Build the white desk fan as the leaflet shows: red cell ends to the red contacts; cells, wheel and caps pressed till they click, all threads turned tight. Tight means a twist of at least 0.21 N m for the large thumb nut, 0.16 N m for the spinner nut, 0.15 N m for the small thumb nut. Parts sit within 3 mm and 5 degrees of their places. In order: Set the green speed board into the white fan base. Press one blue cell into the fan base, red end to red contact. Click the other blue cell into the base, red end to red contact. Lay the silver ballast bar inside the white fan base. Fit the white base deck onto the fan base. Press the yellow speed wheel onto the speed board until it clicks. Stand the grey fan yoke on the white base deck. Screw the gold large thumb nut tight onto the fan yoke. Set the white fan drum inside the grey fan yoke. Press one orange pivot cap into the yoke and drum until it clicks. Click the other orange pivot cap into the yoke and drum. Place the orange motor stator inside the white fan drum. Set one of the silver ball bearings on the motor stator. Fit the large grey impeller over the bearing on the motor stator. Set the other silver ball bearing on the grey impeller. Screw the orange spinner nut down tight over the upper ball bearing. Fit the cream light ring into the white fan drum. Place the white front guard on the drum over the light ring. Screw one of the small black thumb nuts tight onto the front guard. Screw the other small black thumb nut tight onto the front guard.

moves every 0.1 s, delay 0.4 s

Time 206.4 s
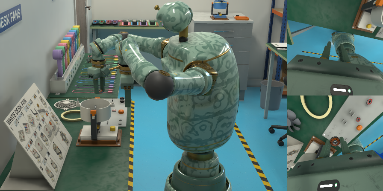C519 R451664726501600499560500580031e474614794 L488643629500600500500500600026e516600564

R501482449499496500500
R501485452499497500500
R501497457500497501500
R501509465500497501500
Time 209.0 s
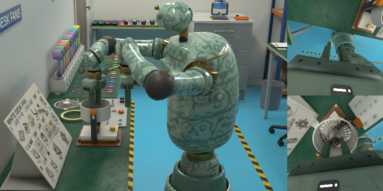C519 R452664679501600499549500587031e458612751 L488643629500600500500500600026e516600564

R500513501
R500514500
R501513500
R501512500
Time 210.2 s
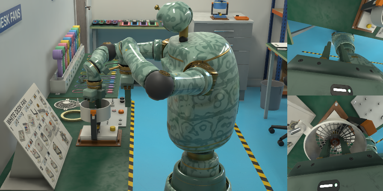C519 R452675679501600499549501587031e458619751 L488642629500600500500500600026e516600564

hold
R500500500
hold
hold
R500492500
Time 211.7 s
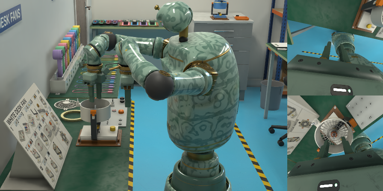C519 R452657680501600500549500587041e459605753 L488643629500600500500500600026e516600564

R506522551501496500500
R506522550501496500500
R506523550500496500500
R506522550500496500500
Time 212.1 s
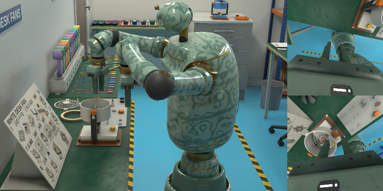C519 R454655699501600498544501590038e463606771 L488643629500600500500500600026e516600564

R506522551501496500500
R506522551501496499500
R505522550500496499500
R505521549500496500500
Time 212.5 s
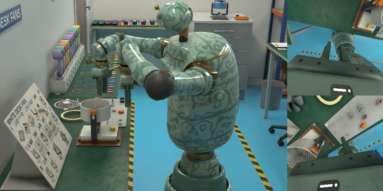C519 R456663718501600499540501592038e472616791 L488643629500600500500500600026e516600563

R506521550501496500497
R506521550501496500500
R506521549500496500500
R506522547500497500500
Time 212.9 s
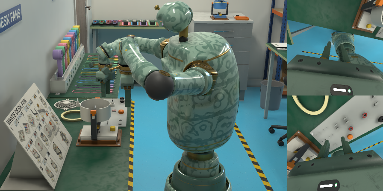C519 R458674741501600498533501594038e488621808 L488643629500600500500500600026e516600563

R505524543500497500500
R503522527
R502518511
R501510502
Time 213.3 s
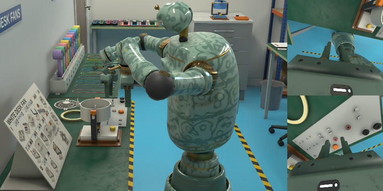C519 R460683762501600498528501596035e505620818 L488643629500600500500500600026e516600563

R500503500
R500500500
hold
hold
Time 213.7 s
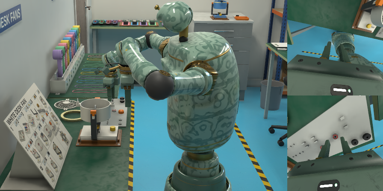C519 R461692775501600498525502597035e513619821 L488643629500600500500500600026e516600564

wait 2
R500507499501499501500
R500514499
R500517500
R500515500
R501509500
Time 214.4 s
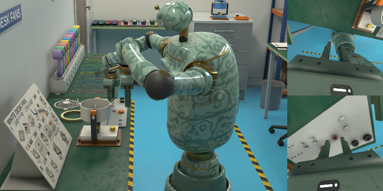C519 R461693775501600498525501597035e513619821 L488643629500600500500500600026e516600564

hold
hold
R500499500500500500465
hold
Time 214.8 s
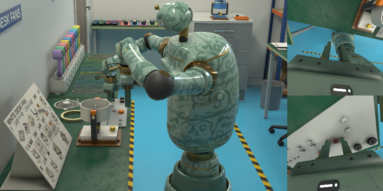C519 R461699774500600499524501597035e511621821 L488643629500600500500500600026e516600564

hold
hold
hold
hold
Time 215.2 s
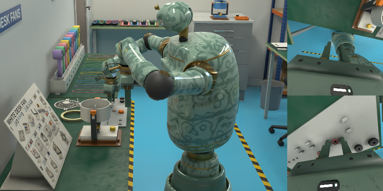C519 R461700774500600499524501597021e511621820 L488643629500600500500500600026e516600564

R500495500
R501488500
R501476500
R501467499
R499460493
R498460485500499499500
R497467471500497499500
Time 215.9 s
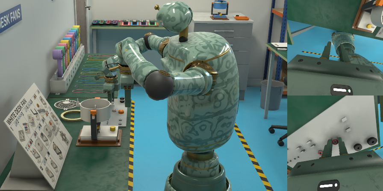C519 R461698774500600499524501597021e512620821 L488643629500600500500500600026e516600564

R496475459500497500500
R495480451500496500500e460505483
R495482449500496500500
R495482448500496500500
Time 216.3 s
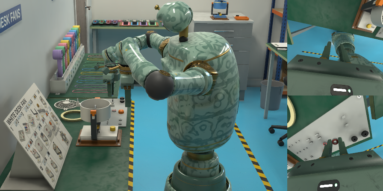C519 R461685772499600499524501597021e512618821 L488643629500600500500500600026e516600564

R495483449500496500500
R495483449499496500500
R495483449499496500500
R495483449500496500500
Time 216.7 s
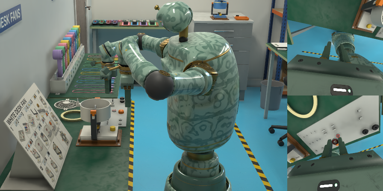C519 R459673753500600500519500598021e497620814 L488643629500600500500500600026e516600564

R496483450500496500500
R496483449499496500500
R496483450499496500500
R496483450499496500500
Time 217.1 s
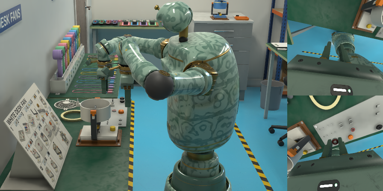C519 R457667734500600500514500599021e479619799 L488643629500600500500500600026e516600564

R495483449499496501500
R495483450499497501500
R496485451499497500500
R496496456499496500500
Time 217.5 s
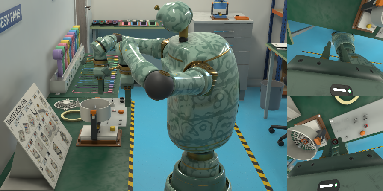C519 R455659710501600500507500600021e466614781 L488643629500600500500500600026e516600564

R496509465
R498517480
R499518493500499501500
R500511500
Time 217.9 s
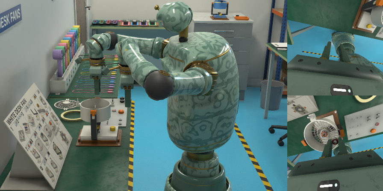C519 R453653689501600500502500600021e460608760 L488643629500600500500500600026e516600564

R500504501
hold
hold
hold
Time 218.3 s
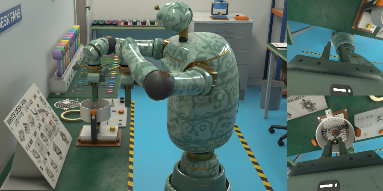C519 R452658679501600500499500600021e458612750 L488643629500600500500500600026e516600564

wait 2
R501504500
R500507501499500500500
R500508501
R500507501
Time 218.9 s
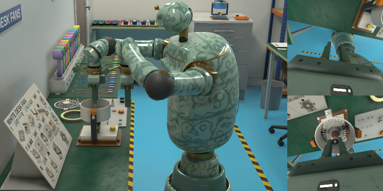C519 R452659679500600500499500600021e458612750 L488643629500600500500500600026e516600564

R501507500
R501506500
hold
hold
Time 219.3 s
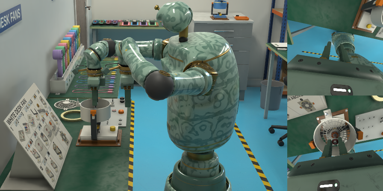C519 R452662679501600499499501600021e458615751 L488643629500600500500500600026e516600564

hold
R500504500
R500509500
R500512500
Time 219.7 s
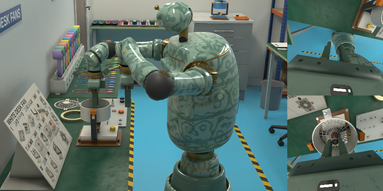C519 R452664679500600499499501600021e458616751 L488643629500600500500500600026e516600564

R500513500e501514500
R501513500
R501510500500501500500
R500507500
R500505501500500500500
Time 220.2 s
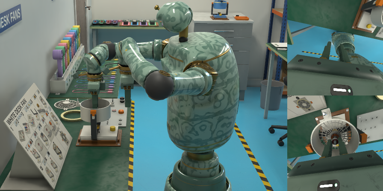C519 R452666679501600499499501600021e458619751 L488643629500600500500500600026e516600564

hold
hold
hold
R501501500500500500510
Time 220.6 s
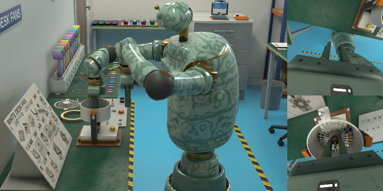C519 R452672679501600499500501600021e459623751 L488643629500600500500500600026e516600564

hold
hold
R500501501
hold
hold
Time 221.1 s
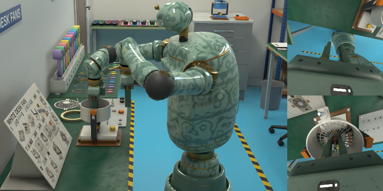C519 R452672679501600499499501600021e459623751 L488643629500600500500500600026e516600564

R500492501
R500482501
R499469500
R495462500500501500504
R479470499500503500500
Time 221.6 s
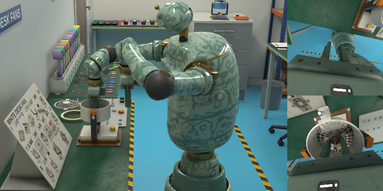C519 R452672679501600499499501600030e459623751 L488643629500600500500500600026e516600564

R461486499500505500509
R450500500500506499500
R446507503500506500506
R447510509500507501500
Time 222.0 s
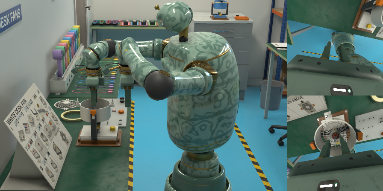C519 R450659679500600499500501600034e458615751 L488642629500600500500500600026e516600564

R448511515500507501505
R452512523500507501500
R455513529500507501504
R461516532500506501500
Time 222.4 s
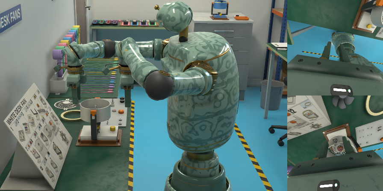C519 R428659679501600499509501600046e458614745 L488643629500600500500500600026e516600564

R466522530500506501500
R475531523501504501500
R483537515501503501500
R491540509
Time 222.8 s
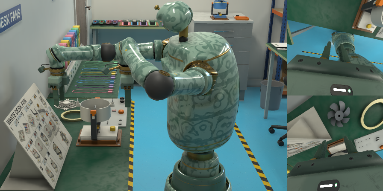C519 R408664689501600499519501598055e458617740 L488643629500600500500500600026e516600564

R496539504
R499532501
R500523500
R500512500
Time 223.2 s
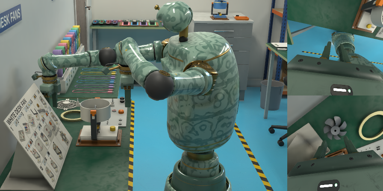C519 R398678697501600499525501597055e459622736 L488643629500600500500500600026e516600564

hold
hold
hold
hold
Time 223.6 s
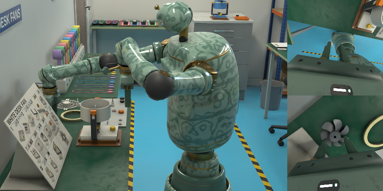C519 R398690698500600499525501597055e460629734 L488643629500600500500500600026e516600564

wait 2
R501504501
R500508501
R500512500499500500500
R500514499
R501513500
R501509501
